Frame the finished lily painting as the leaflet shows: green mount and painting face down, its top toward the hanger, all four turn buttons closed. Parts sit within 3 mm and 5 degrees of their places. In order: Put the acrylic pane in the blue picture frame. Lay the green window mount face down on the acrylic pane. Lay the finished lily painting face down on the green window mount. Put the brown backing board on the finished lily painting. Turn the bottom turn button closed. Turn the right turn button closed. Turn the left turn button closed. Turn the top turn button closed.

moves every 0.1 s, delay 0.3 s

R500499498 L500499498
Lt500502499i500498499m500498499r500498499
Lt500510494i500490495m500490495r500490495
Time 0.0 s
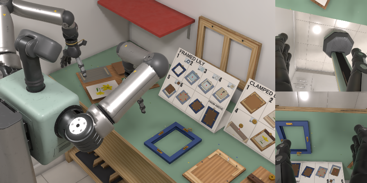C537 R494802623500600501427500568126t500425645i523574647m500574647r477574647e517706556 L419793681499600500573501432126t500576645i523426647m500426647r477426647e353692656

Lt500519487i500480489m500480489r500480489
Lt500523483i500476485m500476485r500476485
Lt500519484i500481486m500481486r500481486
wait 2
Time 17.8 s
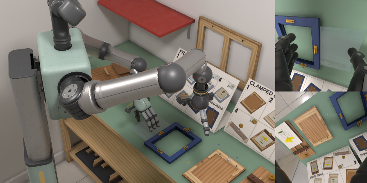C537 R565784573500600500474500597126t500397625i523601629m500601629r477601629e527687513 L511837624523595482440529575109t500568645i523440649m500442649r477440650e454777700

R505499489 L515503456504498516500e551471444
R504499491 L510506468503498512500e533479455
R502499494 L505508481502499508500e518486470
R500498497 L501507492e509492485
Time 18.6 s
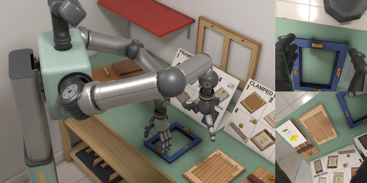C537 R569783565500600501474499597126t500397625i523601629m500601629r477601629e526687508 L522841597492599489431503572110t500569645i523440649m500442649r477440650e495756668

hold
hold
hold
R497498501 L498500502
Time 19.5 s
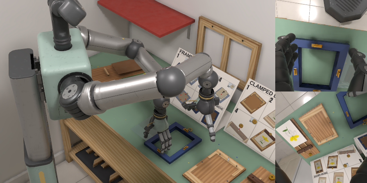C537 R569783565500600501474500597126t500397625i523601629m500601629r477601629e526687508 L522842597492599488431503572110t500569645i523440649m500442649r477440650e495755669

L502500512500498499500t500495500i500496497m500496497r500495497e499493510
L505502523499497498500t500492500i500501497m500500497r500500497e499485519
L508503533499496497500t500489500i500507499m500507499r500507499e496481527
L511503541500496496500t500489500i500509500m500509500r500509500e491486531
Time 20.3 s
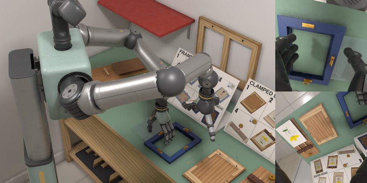C537 R569783565500600501474500597126t500397625i523601629m500601629r477601629e526687508 L526843614498599488426507567094t500557645i523444647m500445647r477444647e492749680

L512499548504495500500t500493500i500505500m500505500r500505500
L511499548504496500500t500492500i500504500r500504500e493490514
L509500548504496499500t500499500m500503500
L508500548504495499500t500491500i500508500m500508500r500508500
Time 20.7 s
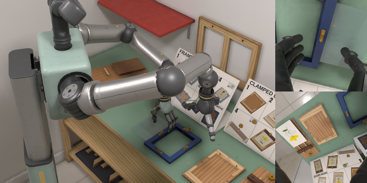C537 R569783565500600500474500597126t500397625i523601629m500601629r477601629e526687508 L532844635500600491421506561077t500551645i523456647m500456647r477456647e486747691

L507501545503495500500t500500499i500501500m500501500r500501500
L505504536502497500500t500497500
L503506525502498499500
L501505512
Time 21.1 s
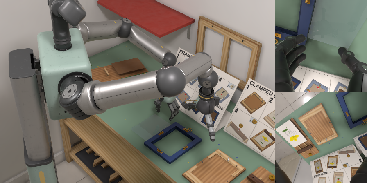C537 R569783565500600500474500597126t500397625i523601629m500601629r477601629e526687508 L536844657501600497417503556065t500544645i523461647m500461647r477461647e482743698

L500502504
hold
hold
hold
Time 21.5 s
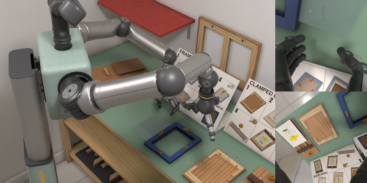C537 R569783565500600500474500597126t500397625i523601629m500601629r477601629e526687508 L538847666502600498416502554066t500543645i523460647m500459646r477460647e479743701

hold
hold
L499499499
hold
L499499499
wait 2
L498505500
L497512500
L495517500
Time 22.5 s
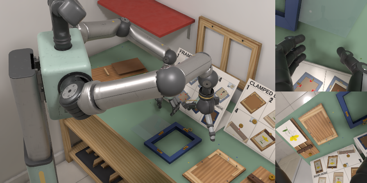C537 R569783565500600500474500597126t500397625i523601629m500601629r477601629e526687508 L538847666502600499416502554066t500543645i523460647m500459646r477460647e479744701

L495520500
L495518499
L496511497
L494505496
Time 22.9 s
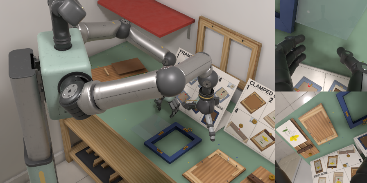C537 R569783565500600500474500597126t500397625i523601629m500601629r477601629e526687508 L537851666502600499416502554066t500543645i523460647m500459646r477460647e479746700

L492502494e502500498
L488503491
L484502488
L481502487499500500500
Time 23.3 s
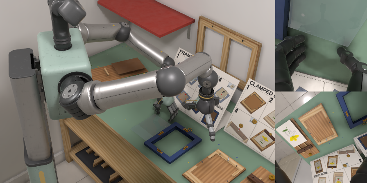C537 R569783565500600500474500597126t500397625i523601629m500601629r477601629e526687508 L536857665502600499416502554066t500543645i523460647m500459646r477460647e479749699

L481502487
L480502486
L480502486
L480503486
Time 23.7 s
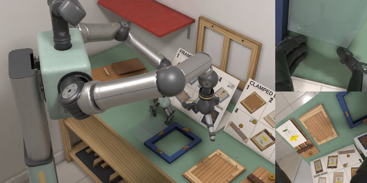C537 R569783565500600500474500597126t500397625i523601629m500601629r477601629e526687508 L530857661501600499416501554065t500542645i523460647m500459646r477460647e478749700

L480503486
L480503486
L480503486
L480503486e499503500
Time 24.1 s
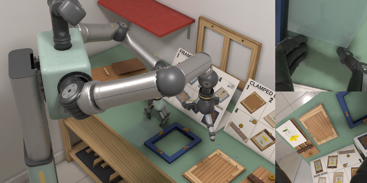C537 R569783565500600500474500597126t500397625i523601629m500601629r477601629e526687508 L523857655501600499416502554065t500542645i523460647m500459646r477460647e476750702

L480503486
L481503487499500500500
L483503489
L487503491t500502500
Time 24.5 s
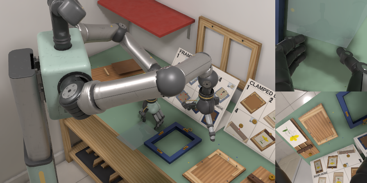C537 R569783565500600500474500597126t500397625i523601629m500601629r477601629e526687508 L516857649501600499416501554065t500542645i523460647m500459646r477460647e475751702

L491502494
hold
hold
Lt500501501
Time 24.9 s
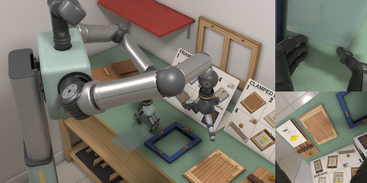C537 R569783565500600500474500597126t500397625i523601629m500601629r477601629e526687508 L510857645501600499416501555065t500542645i523460647m500459646r477459647e475753702

hold
Lt500503501i500498500m500498500r500498500
L498497500t500507501i500494500m500495500r500495500
L498491500t500512500i500491500m500491500r500491500
L498485499500500499500t500512500i500489500m500489500r500490500
L493483494500502499500t500511499i500489500m500489500r500489500
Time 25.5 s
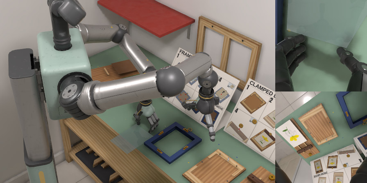C537 R569783565500600500474500597126t500397625i523601629m500601629r477601629e526687508 L509857644501600499416501555067t500543645i523459647m500458646r477458647e475753702

L480487483499507499500t500510500i500489500m500489500r500489500
L468492472498512500500t500512500i500489500m500489500r500488500
L461494466499512500500t500511500i500489500m500489500r500488500e510503489
L459492465500510500500t500511500i500489500m500489500r500489500e519496481
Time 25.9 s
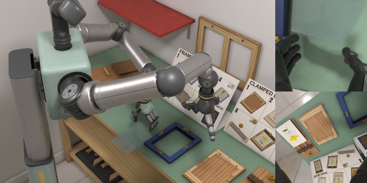C537 R569783565500600500474500597126t500397625i523601629m500601629r477601629e526687508 L507851642502600498418502557092t500556645i523446647m500446647r477446647e475751703

L458492463501508500500i500490499m500492500r500491499e528492471
L461495464502506500500i500494500m500493500r500494500e534489463
L470501473502504501500t500505500i500497500r500497500e528492466
L482506484501502501500e515499477
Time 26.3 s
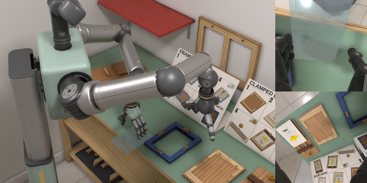C537 R569783565500600500474500597126t500397625i523601629m500601629r477601629e526687508 L490848627502600497428504570120t500569645i523431647m500432647r477431647e479751699

L491507492
L496505497
hold
hold
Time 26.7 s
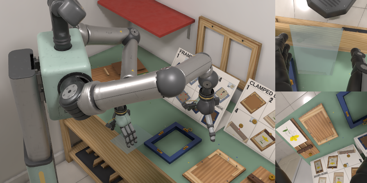C537 R569783565500600501474500597126t500397625i523601629m500601629r477601629e526687508 L480849616501600499432502573126t500575645i523427647m500426647r477427647e490749685

hold
Lt500498499i500493497m500493497r500493497
Li500484492m500484492r500484492
Lt500497499i500485492m500484491r500484492
Lt500496500i500488494m500488493r500488494
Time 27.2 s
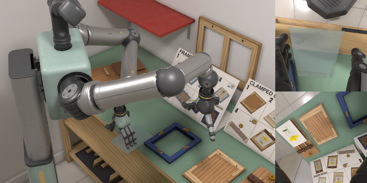C537 R569783565500600500474500597126t500397625i523601629m500601629r477601629e526687508 L479850616501600499432502573126t500575645i523427647m500426647r477427647e490750684

Li500493496r500493496
Lr500497498
hold
hold
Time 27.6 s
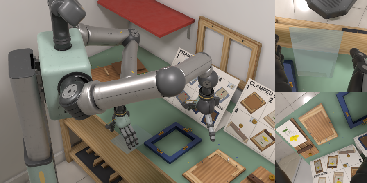C537 R569783565500600500474500597126t500397625i523601629m500601629r477601629e526687508 L479850616501600498432502573126t500571645i523411639m500410639r477410639e490750684

Lt500499500
hold
Lt500499500
Lt500499500
L498501500t500499500
L498505498
L498511496
L498517496
L498520497501500499500
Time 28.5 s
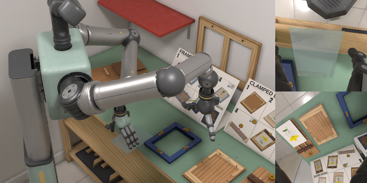C537 R569783565500600500474500597126t500397625i523601629m500601629r477601629e526687508 L479850616501600498432502573126t500568645i523408637m500408637r477407637e490750684

L498517499
L499511500
hold
L499501500
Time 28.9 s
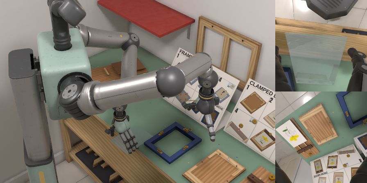C537 R569783565500600500474500597126t500397625i523601629m500601629r477601629e526687508 L479857615501600499432501573126t500567645i523408637m500408637r477407637e489755681

hold
hold
Li500506504m500505503r500505503
Li500516509m500516509r500515509
Li500512507m500512507r500512507
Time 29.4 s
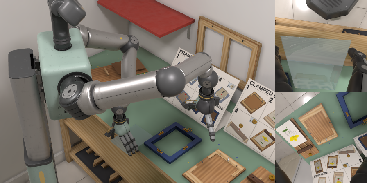C537 R569783565500600500474500597126t500397625i523601629m500601629r477601629e526687508 L479860614502600499432501573126t500567645i523408637m500408637r477407637e489757681

Li500509504m500509504r500509504
Li500505502m500505502
Lt500499500i500504501m500504501r500503501
Lt500501499i500505501m500504501r500504501
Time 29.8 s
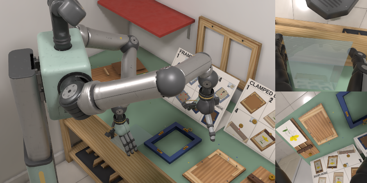C537 R569783565500600500474500597126t500397625i523601629m500601629r477601629e526687508 L479860614502600499432502573126t500567645i523420644m500420644r477419644e489757681

Lt500504498m500504501r500505502
Lt500505497i500505501m500505501r500505501
Lt500504497i500507501m500506501r500505501
Lt500501499i500508502m500506502r500505501
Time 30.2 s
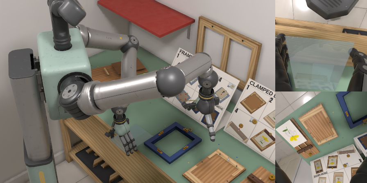C537 R569783565500600500474500597126t500397625i523601629m500601629r477601629e526687508 L479860614502600499432502573126t500570644i523424645m500424645r477423645e489757681

Lt500496501i500509502m500507501r500506501
Lt500490503i500510502m500508501r500505501
L499496500t500485505i500510502r500506501
L499492500t500479507i500510502m500508501r500507501
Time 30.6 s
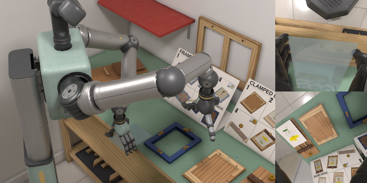C537 R569783565500600500474500597126t500397625i523601629m500601629r477601629e526687508 L479860614502600499432502573126t500575641i523431646m500430646r477429646e489757681

L499487500t500474507m500509502r500507501
L499483500t500474507m500510503r500509501
L499482501500500500500e505487501
L499484500e505488501
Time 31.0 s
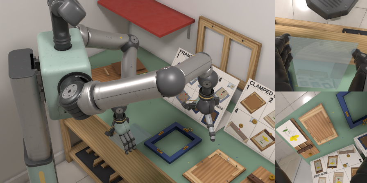C537 R569783565500600500474500597126t500397625i523601629m500601629r477601629e526687508 L479858614502600499432501573125t500574643i523432646m500431646r477431646e489756681

L499491500e502494500
L499497500e500498500
Le500499500
hold
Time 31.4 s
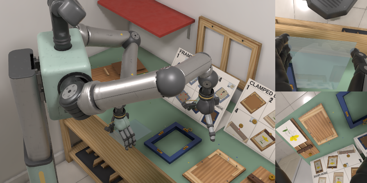C537 R569783565500600500474500597126t500397625i523601629m500601629r477601629e526687508 L479851614501600499432502573125t500572644i523430645m500430645r477430645e491752682

hold
hold
R499499499 L499495500
R500498497 L500491499
R501497493 L505486497499500500500
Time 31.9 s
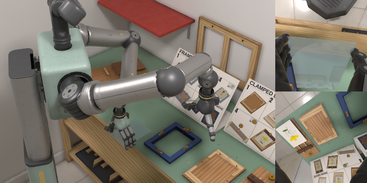C537 R569783565500600500474500597126t500397625i523601629m500601629r477601629e526687508 L479851615501600499432501573125t500572644i523430645m500430645r477429645e491751681

R502497490 L512483494499500501500
R504497488 L523481489498500502500
R505496487 L533479483497500503500e511474493
R504496486501499501500 L538481481496500503500e513470488
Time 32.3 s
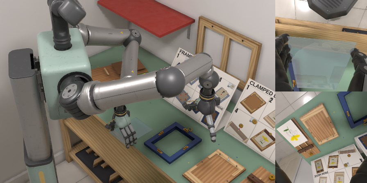C537 R570783563500600501474500597126t500397625i523601629m500601629r477601629e525687507 L481846614501600498432502573125t500572644i523430645m500430645r477429645e492749682

R504496486 L540484480496500503500e510479489
R504496486 L541490480496500503500e507491488
R504495487 L541494480496500503500e507495485
R504495487 L540500481496499502500e506502483
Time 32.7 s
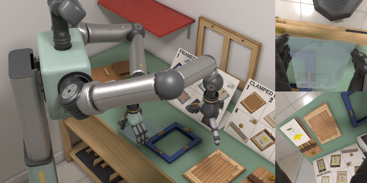C537 R572782557499600501473498596126t500397625i523601629m500601629r477601629e524687504 L496839607497600494432502573125t500572644i523430645m500430645r477429645e496739679

R504496487500499500500 L537504482496499502500e504510483
R503496489 L525509487497500502500e503512484
R502497491 L514511493498500501500e502507489
R501497494 L506509498e500505495
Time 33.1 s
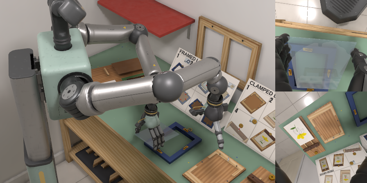C537 R575780551499600502473498596126t500397625i523601629m500601629r477601629e523687501 L514838598492599488431503572125t500572644i523430645m500430645r477429645e499737672

R500497497 L501505500
hold
hold
hold
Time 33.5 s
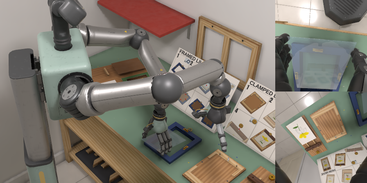C537 R576779547499600502472498596126t500397625i523601629m500601629r477601629e522687499 L520842595490598486431504572125t500572644i523430645m500430645r477429645e500741667

hold
hold
L499500502
hold
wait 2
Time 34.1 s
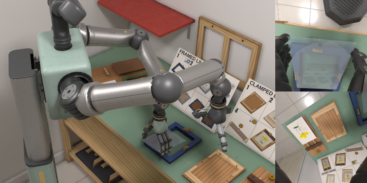C537 R577779547499600502472498596126t500397625i523601629m500601629r477601629e522686499 L520842595490599486431504572125t500572644i523430645m500430645r477429645e500741667

L506501506
L515504512
L521506517
L523507518
L518507515
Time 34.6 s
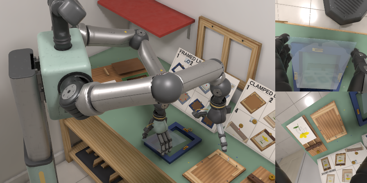C537 R576779547499600502472498596126t500397625i523601629m500601629r477601629e522686499 L521843596490599486431504572125t500572644i523430645m500430645r477429645e500741667

L511507510
L504506505
L501505502
L499503502
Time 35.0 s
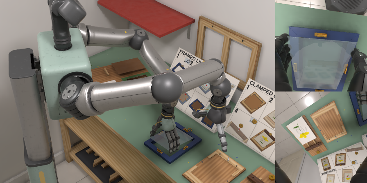C537 R577779547499600502472498596126t500397625i523601629m500601629r477601629e522686499 L531846603490598486431503572125t500572644i523430645m500430645r477429645e500742667

L498501503
L497500503
L497500502
L498502501501500500500
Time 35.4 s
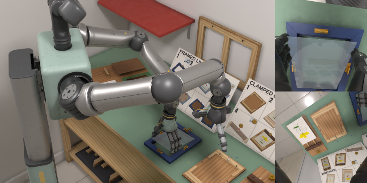C537 R576779547499600502472498596126t500397625i523601629m500601629r477601629e522686498 L532849604490599486431503572125t500572644i523430645m500430645r477429645e500743667

L499504500502500501500
L500505500502500502500
L501504501502501501500
L501502502
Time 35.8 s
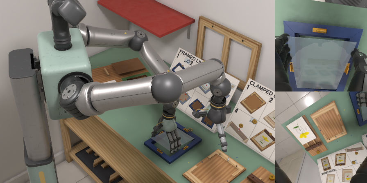C537 R577779547499600502472498596126t500397625i523601629m500601629r477601629e522686499 L532850605490599487431503572125t500572644i523430645m500430645r477429645e499743667

L501500503501500500500
L501500503
hold
L500499501
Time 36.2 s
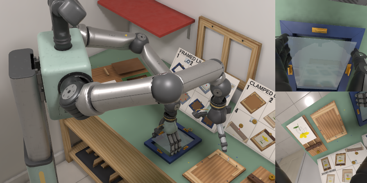C537 R577779547499600502472498596126t500397625i523601629m500601629r477601629e522686499 L533852605488599489432500573125t500572644i523430645m500430645r477430645e500744663

hold
hold
hold
Lt500498500i500501500m500502500r500502501
L499498500t500499500i500500501m500500501r500500501
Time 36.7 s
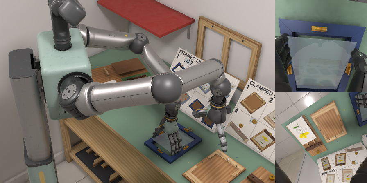C537 R577779547499600502472498596126t500397625i523601629m500601629r477601629e522686499 L533852606488599490432499573125t500572644i523430645m500430645r477429645e500744663

Lt500501500i500500501m500499500r500499500
L499498501i500500501
L498497501t500500501i500499500m500499500r500499500
L498495501t500500501
L499489501t500504500i500496500m500496500r500496500
L499483501501500498500t500507498i500493498m500494499r500493499e503488502
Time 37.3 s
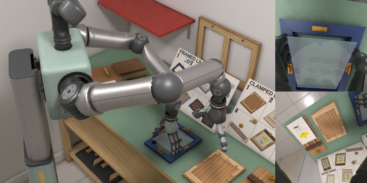C537 R577779547499600502472498596126t500397625i523601629m500601629r477601629e522686499 L533852606488599490432499573126t500575643i523428646m500428645r477428645e500744663

L500480503504501495500t500507497i500493497m500493498r500493498
L500481504506502493500t500504498m500496498
L501485503506502493500t500501499i500498499r500499500
L501490503505501494500
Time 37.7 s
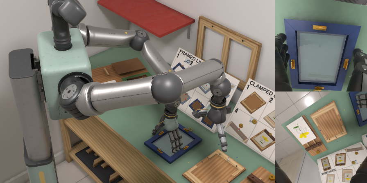C537 R577779547499600502472498596126t500397625i523601629m500601629r477601629e522686499 L533846606490599491432500573126t500580643i523423645m500422645r477422644e501741664

L500494502503501496500
hold
hold
hold
